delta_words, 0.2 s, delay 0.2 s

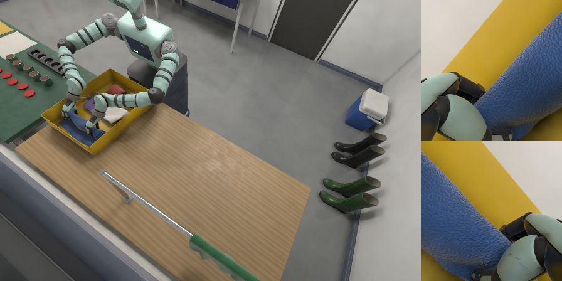R -728 997 724, -9 99 -14, -52 -16 -84, 19, tips 13 23 104, 17 55 105, 4 55 105. L -577 998 629, -9 99 -14, 53 17 83, 21, tips 13 -21 105, 18 -55 105, 4 -55 105. Base. Camera 1832, 8 85 52, 100 -10 0

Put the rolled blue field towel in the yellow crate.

R left 6 down 6 near 10 tipaway 10 tipright 7 close 2t500502500i500499500m500500500 L left 6 down 5 near 10 tipaway 10 tipright 7 close 2t500498500i500501500m500501500 B500500500
